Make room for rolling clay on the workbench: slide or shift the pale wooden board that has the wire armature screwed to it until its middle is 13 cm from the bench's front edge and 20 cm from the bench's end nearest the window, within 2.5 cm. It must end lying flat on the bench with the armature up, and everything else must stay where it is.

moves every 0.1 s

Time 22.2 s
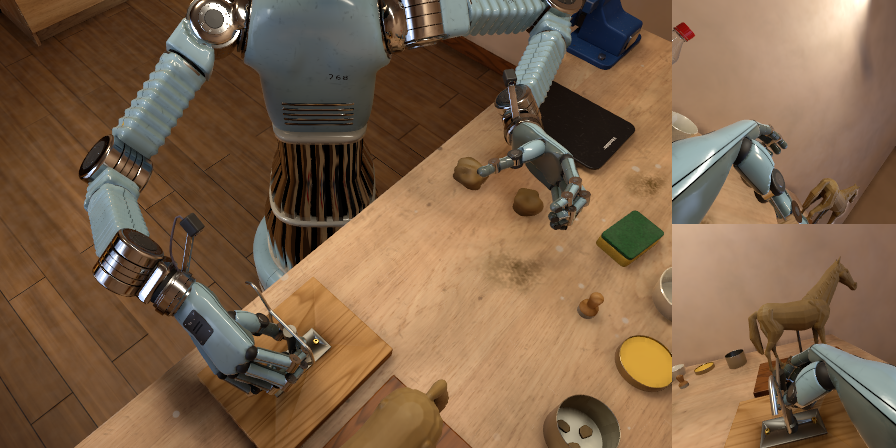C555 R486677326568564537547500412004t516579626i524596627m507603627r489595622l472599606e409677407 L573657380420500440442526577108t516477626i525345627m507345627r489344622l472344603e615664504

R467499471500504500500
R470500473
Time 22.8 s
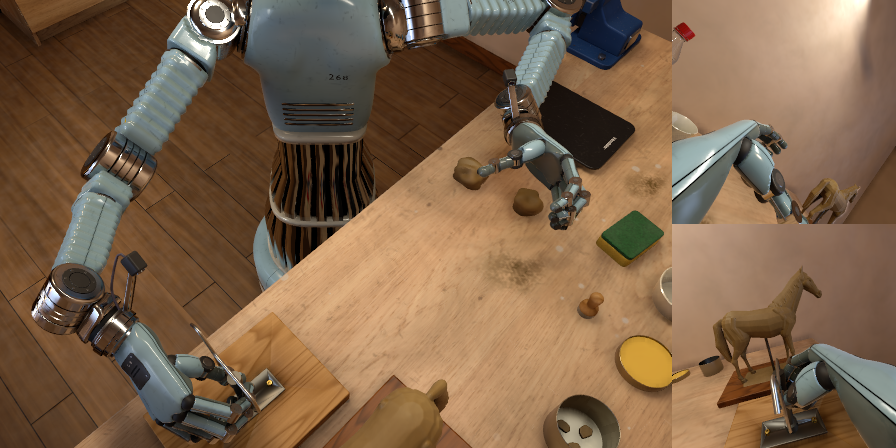C555 R471677311569564533543500410004t516579626i524596627m507603627r489595622l472599606e414669402 L573657380420500440442526577108t516477626i525345627m507345627r489344622l472344603e615664504

R488500489500502501500
R492500493
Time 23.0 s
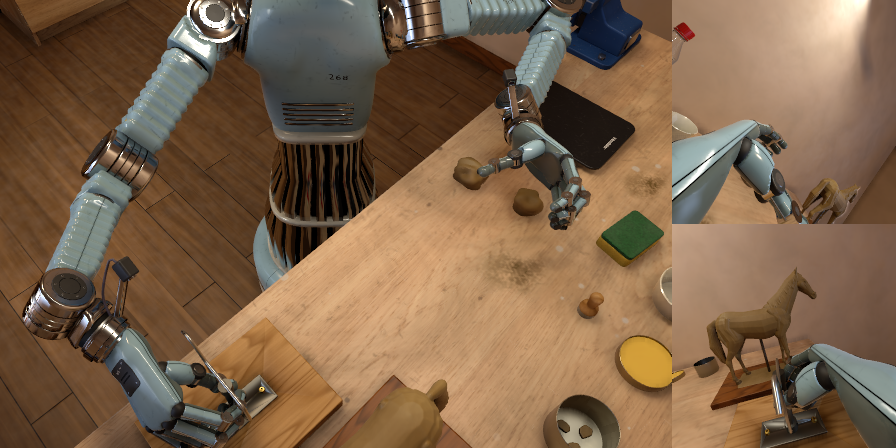C555 R468677309569565532542500409004t516579626i524596627m507603627r489596622l472599606e415667400 L573657380420500440442526577108t516477626i525345627m507345627r489344622l472344603e615664504

R496500497500501500500
hold
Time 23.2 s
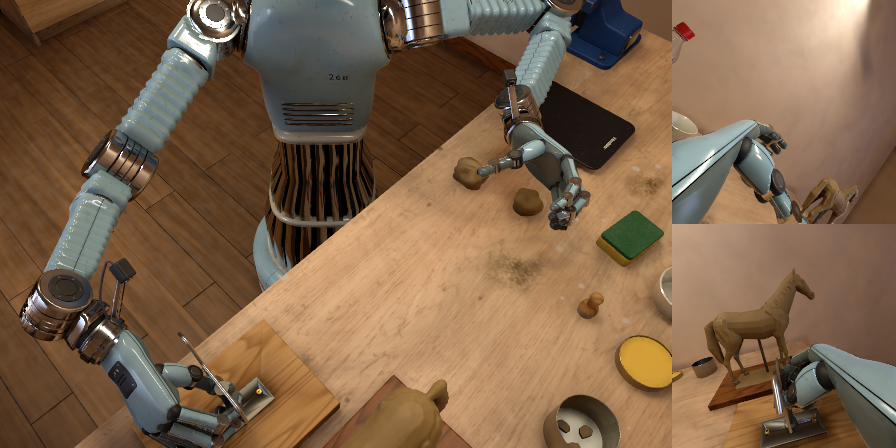C555 R468677309569564532542500409004t516579626i524596627m507603627r489596622l472599606e416667400 L573657380420500440442526577108t516477626i525345627m507345627r489344622l472344603e615664504

hold
Rt500504498i500498499m500497499
Rt500499500i500499500m500499500
Rt500498499i500502500m500502500r500502500l500502500
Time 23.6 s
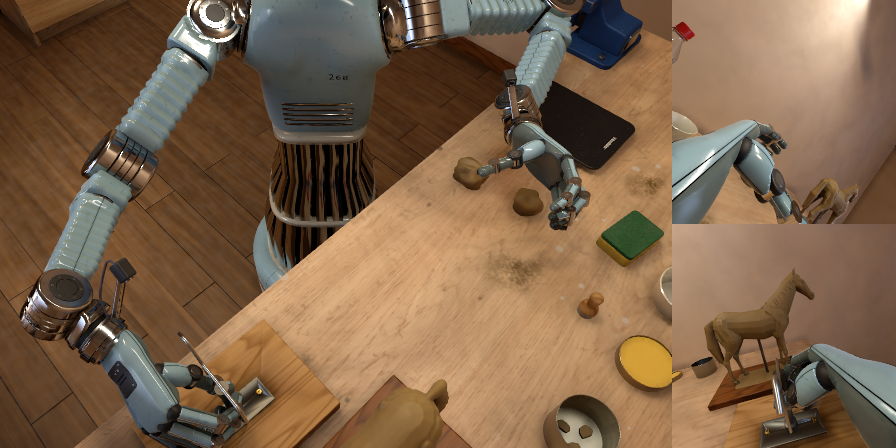C555 R468677309569565532541500409005t516578626i525596627m507604627r489595622l472599606e416667400 L573657380420500440442526577108t516477626i525345627m507345627r489344622l472344603e615664504

Rt500495500i500504500m500504500r500505500l500505500
Rt499489501i501513500m500507500r500513500l500512500
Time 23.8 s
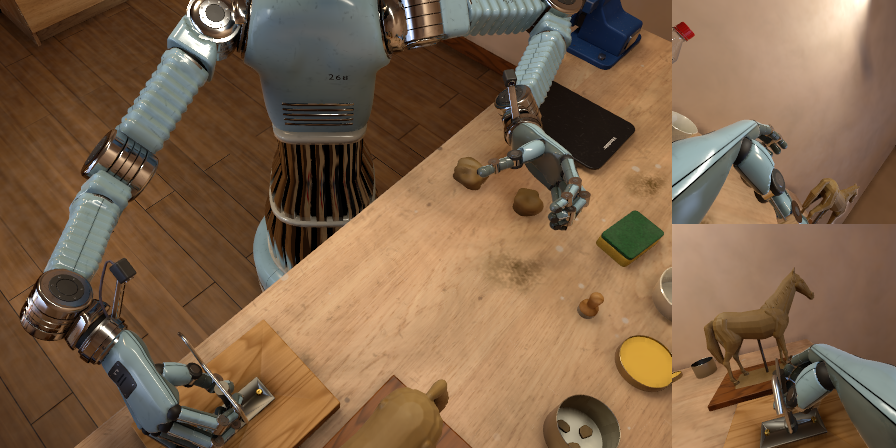C555 R468677309570564532541500409009t516576625i525598627m507606627r489598622l472601606e416667400 L573657380420500440442526577108t516477626i525345627m507345627r489344622l472344603e615664504

Rt500489500i500515500r500513500l500513500
Rt501494499i500510500r500510500l500510500
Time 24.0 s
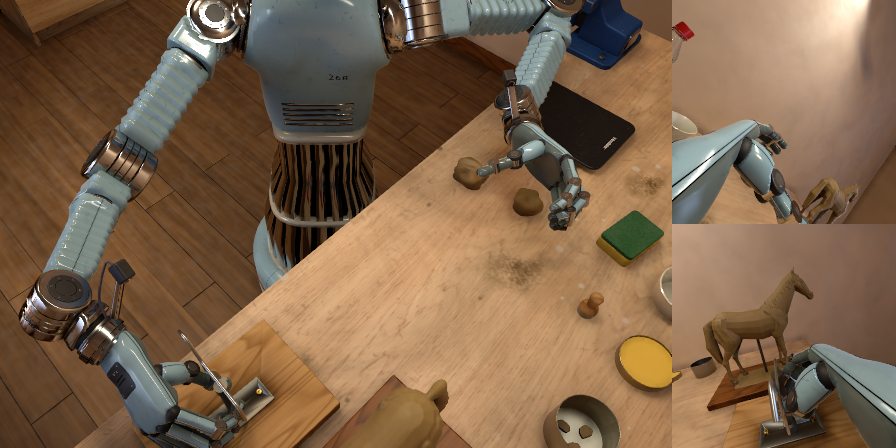C555 R467677309570564532541500409023t516569626i525608627m507610627r489607622l472610606e416667400 L573657380420500440442526577108t516477626i525345627m507345627r489344622l472344603e615664504

Rt502497499i500503500
Rt501496499m499500500
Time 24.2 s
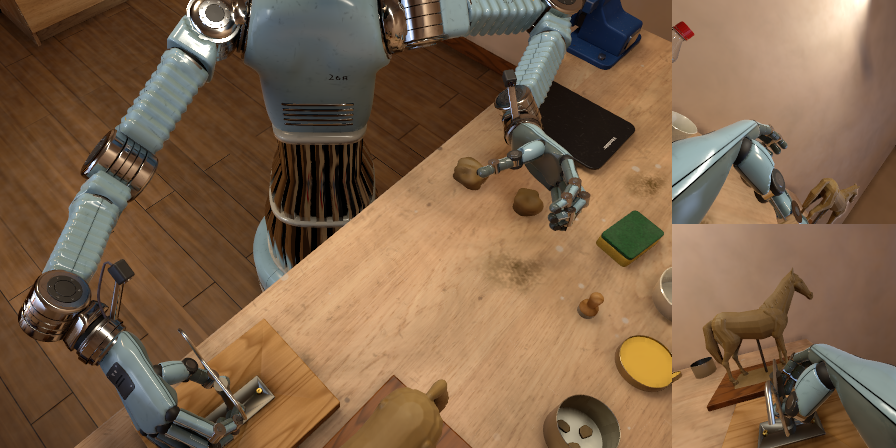C555 R467677309570564532541500409027t517568625i525611627m507611627r489611622l472614606e416666400 L573657380420500440442526577108t516477626i525345627m507345627r489344622l472344603e615664504

Rt501499499
R499499500t501499500 L500499501
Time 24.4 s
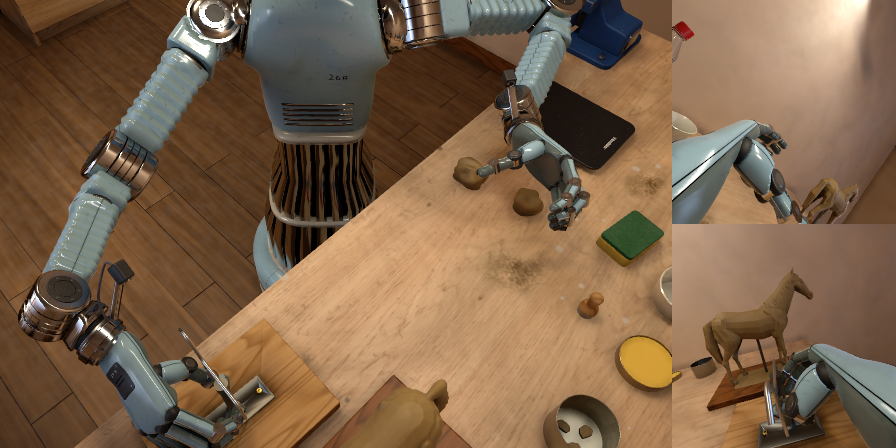C555 R467677309570564532541500409028t517566624i525611627m506611627r489611622l472614606e416666400 L573657380420500440442526577108t516477626i525345627m507345627r489344622l472344603e615664504

R493498498t501499500
R485497496500501500500t500501501
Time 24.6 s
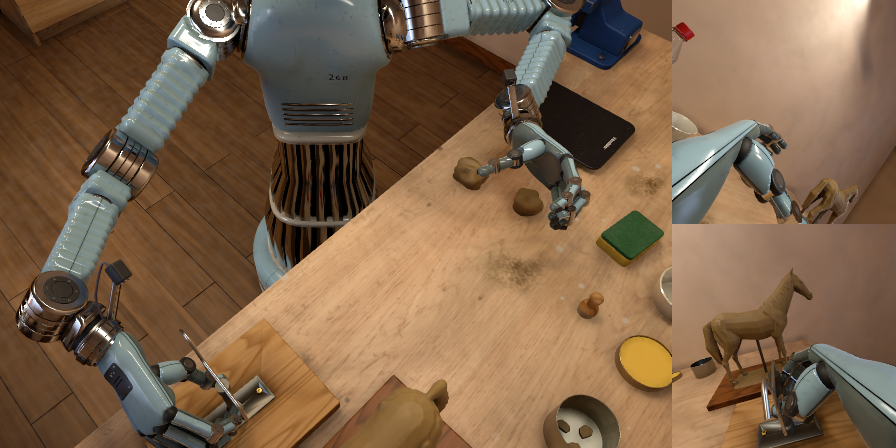C555 R466677308570564532542500409029t518566624i525611627m506611627r489611622l472614606e416665400 L573657380420500440442526577108t516477626i525345627m507345627r489344622l472344603e615664504

R479495494500503500500t499502502
R473489495500504500500t498501502
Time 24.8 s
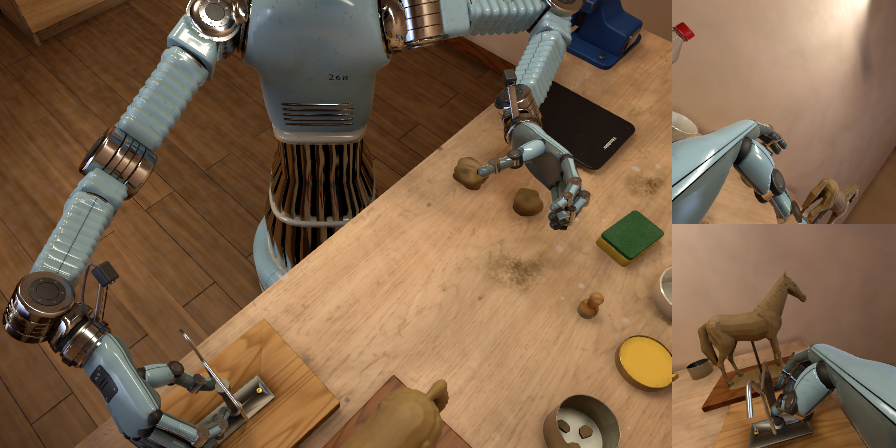C555 R461676307570564531540500408029t517566627i525611627m506611627r489611622l472614606e416663399 L573657380420500440442526577108t516477626i525345627m507345627r489344622l472344603e615664504

R468482497500506500500t499501500 L500500501
R466477500500508500500t500502498 L500500501
